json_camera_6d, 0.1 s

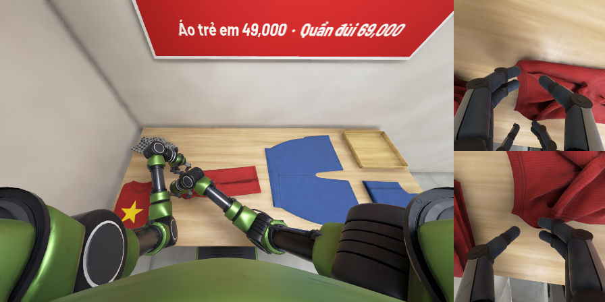R -237 238 818, -11 54 83, 98 -5 17, 28, tips 0 -23 146, 12 22 147, -12 22 147. L -261 113 886, -1 54 84, 99 -11 8, 28, tips 0 23 146, 12 -22 147, -12 -22 147. Base. Head 0 57. Camera 1678, 0 -54 -84
{"right": {"position": [-0.237, 0.238, 0.818], "rotation": [-0.133, -0.840, 0.525, 0.985, -0.053, 0.165], "gripper": 0.028, "thumb": [0.000, -0.023, 0.146], "index": [0.012, 0.022, 0.147], "middle": [-0.012, 0.022, 0.147]}, "left": {"position": [-0.261, 0.113, 0.886], "rotation": [-0.137, -0.835, 0.533, 0.991, -0.112, 0.079], "gripper": 0.028, "thumb": [0.000, 0.023, 0.146], "index": [0.012, -0.022, 0.147], "middle": [-0.012, -0.022, 0.147]}, "base": [0.000, 0.000, 0.000], "head": [0.000, 1.001]}

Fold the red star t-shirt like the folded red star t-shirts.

{"right": {"position": [-0.232, 0.237, 0.821], "rotation": [-0.134, -0.838, 0.528, 0.987, -0.063, 0.150], "gripper": 0.035, "thumb": [0.000, -0.027, 0.146], "index": [0.012, 0.026, 0.147], "middle": [-0.012, 0.026, 0.147]}, "left": {"position": [-0.260, 0.116, 0.889], "rotation": [-0.137, -0.835, 0.533, 0.991, -0.111, 0.079], "gripper": 0.028, "thumb": [0.000, 0.022, 0.145], "index": [0.012, -0.021, 0.147], "middle": [-0.012, -0.022, 0.147]}, "base": [0.000, 0.000, 0.000], "head": [0.000, 1.001]}
